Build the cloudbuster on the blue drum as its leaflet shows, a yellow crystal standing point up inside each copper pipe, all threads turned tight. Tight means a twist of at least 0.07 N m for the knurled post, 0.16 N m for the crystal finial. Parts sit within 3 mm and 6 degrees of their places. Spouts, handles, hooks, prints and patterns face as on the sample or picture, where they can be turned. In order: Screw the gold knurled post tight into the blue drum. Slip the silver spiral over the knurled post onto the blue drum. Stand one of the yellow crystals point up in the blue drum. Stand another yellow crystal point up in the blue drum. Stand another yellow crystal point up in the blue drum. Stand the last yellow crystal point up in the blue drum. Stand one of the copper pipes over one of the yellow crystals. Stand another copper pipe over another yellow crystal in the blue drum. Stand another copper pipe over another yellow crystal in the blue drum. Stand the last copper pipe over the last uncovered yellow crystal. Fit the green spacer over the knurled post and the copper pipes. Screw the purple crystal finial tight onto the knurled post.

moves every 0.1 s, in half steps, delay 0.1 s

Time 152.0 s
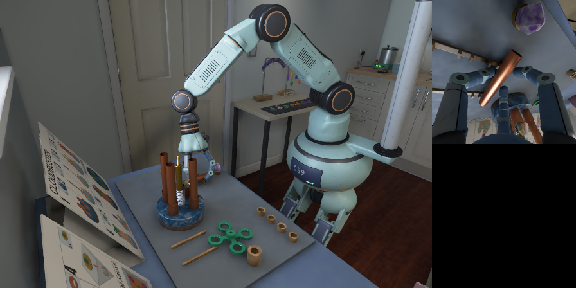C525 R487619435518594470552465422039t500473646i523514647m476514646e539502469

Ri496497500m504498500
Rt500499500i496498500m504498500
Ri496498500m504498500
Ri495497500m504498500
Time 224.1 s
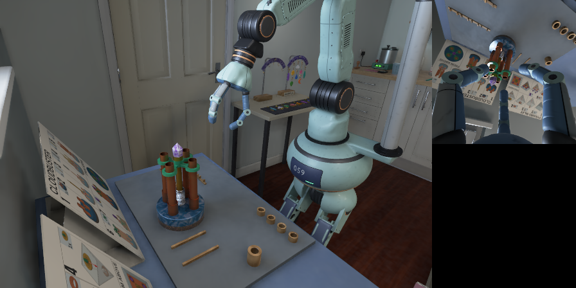C525 R503560415465590475552496415060t500462647i533519646m467519646e591471478

done
